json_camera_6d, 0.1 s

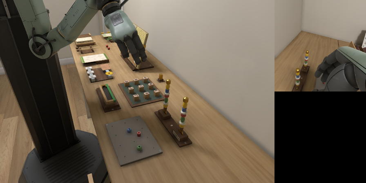R 5 -125 715, 37 74 57, 20 53 -82, 29, tips 19 32 149, 31 80 150, 8 80 150, -14 48 80. Camera 528, 0 -84 -54
{"arm": {"position": [0.005, -0.125, 0.715], "rotation": [0.908, -0.417, -0.048, 0.202, 0.534, -0.821], "gripper": 0.029, "thumb": [0.019, 0.032, 0.149], "index": [0.031, 0.080, 0.150], "middle": [0.008, 0.080, 0.150], "ring": [-0.014, 0.048, 0.080]}}

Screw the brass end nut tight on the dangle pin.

{"done": true}
